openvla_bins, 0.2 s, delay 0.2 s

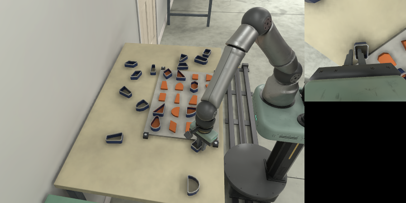R 214 195 1070, 5 72 69, -66 -49 56, 14. Base. Camera 915, -5 -72 -69

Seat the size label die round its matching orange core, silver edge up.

128 127 127 128 128 128 0 128 128 128
